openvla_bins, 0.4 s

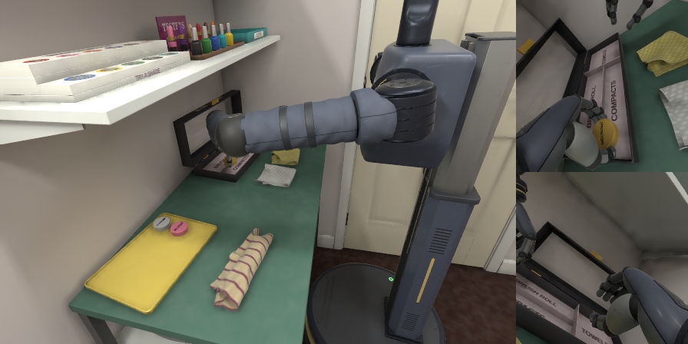R 61 -206 1200, -68 47 57, -65 -74 -18, 28, tips 15 25 124, 21 68 125, 4 68 125, -12 68 122, -27 71 109. L -107 -48 1070, 6 86 50, 3 50 -87, 46, tips 15 -16 124, 24 -76 125, 6 -77 125, -10 -42 56, -22 -41 51. Base. Camera 1021, -6 -86 -50

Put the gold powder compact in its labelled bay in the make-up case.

128 128 128 128 128 128 74 128 128 128 128 128 128 128 128 128 128 128 128 128 128 128 150 99 180 127 120 123 83 128 128 128 128 128 128 128 128 128 128 128 128 128 128 128 128 128 128
